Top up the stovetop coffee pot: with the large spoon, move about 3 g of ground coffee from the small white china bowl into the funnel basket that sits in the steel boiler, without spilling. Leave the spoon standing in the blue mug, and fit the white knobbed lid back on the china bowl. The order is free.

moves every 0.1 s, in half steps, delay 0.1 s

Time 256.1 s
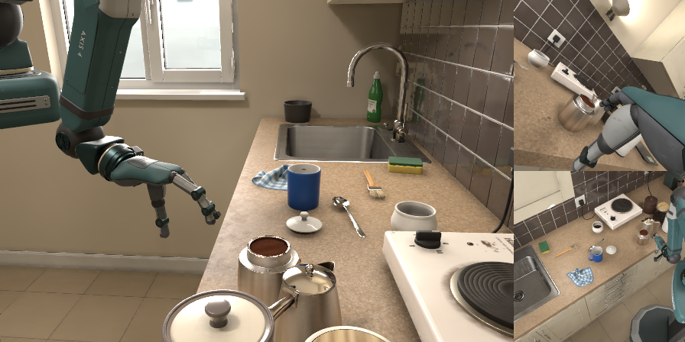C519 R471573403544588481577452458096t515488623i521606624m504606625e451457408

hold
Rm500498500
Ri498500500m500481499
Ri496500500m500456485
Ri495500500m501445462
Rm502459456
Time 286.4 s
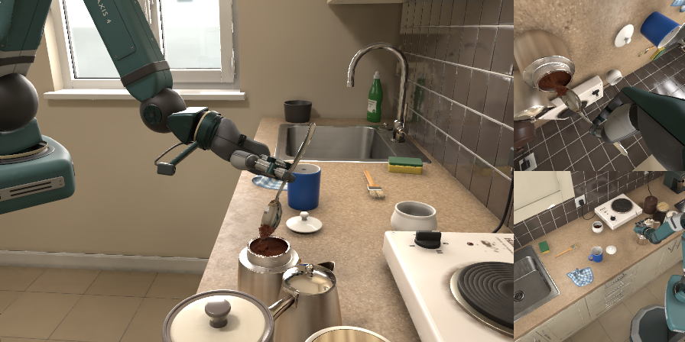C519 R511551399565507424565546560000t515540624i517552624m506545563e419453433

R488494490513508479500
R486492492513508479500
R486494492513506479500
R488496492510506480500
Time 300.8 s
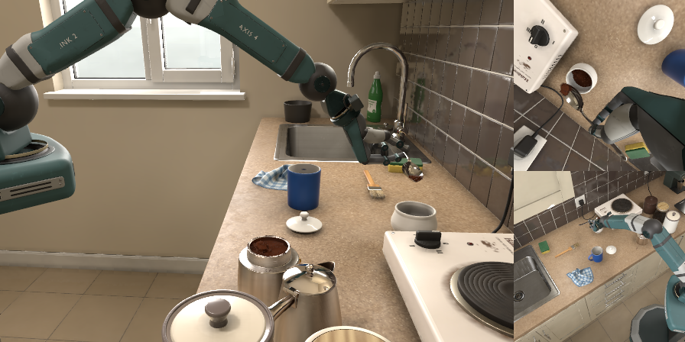C519 R575560460599516501484598511000t516540624i517552624m506545563e452481451

R457502456500506500500
R453502453500506500500
R450500452500506500500
R449500454499506502500
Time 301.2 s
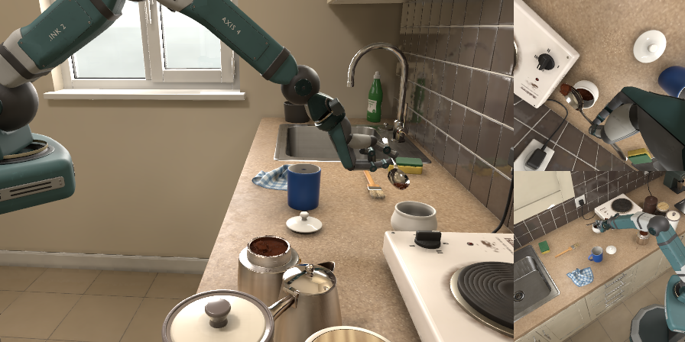C519 R566561450599516497484598512000t516540624i517552624m506545563e447474448

R448502456499508502500
R447502455500508500500
R446500457500508500500
R446500457500506500500
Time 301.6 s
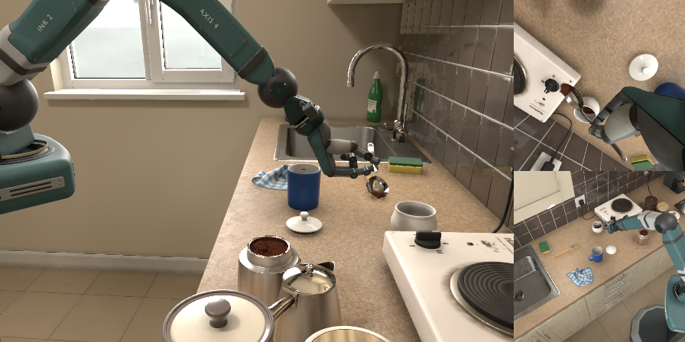C519 R554561441598516492485598512000t516540624i517552624m506545563e441467444

R445502461500506500500
R443502460500508500500
R442500462500508500500
R442502464499506502500
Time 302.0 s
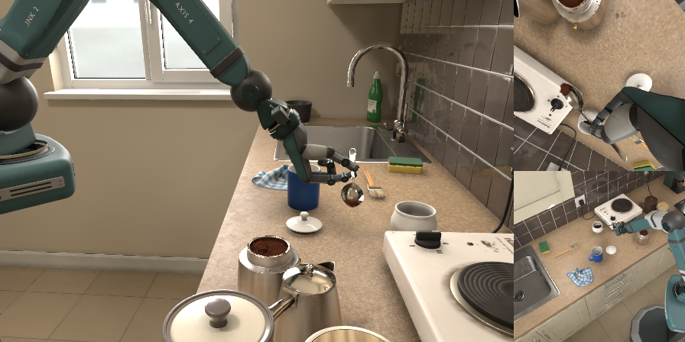C519 R542561432598516487486598513000t516540624i517552624m506545563e434462441

R441502466499506502500
R441502468500506500500
R441502468500508500500
R440502470500508500500
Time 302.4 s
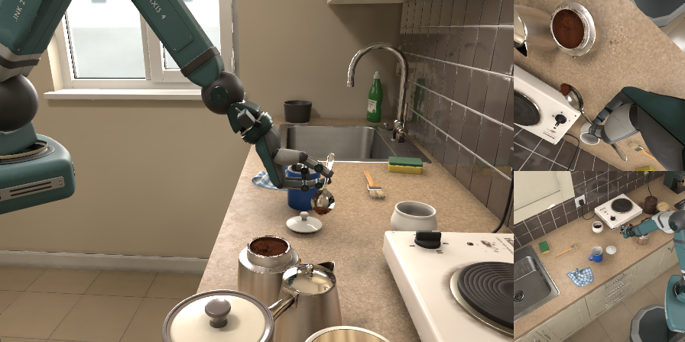C519 R529562425597516482486598514000t516540624i517552624m506545563e428457439

R448502472500506500500
R455504474500506500500
R463504477500506500500
R469504476500506500500
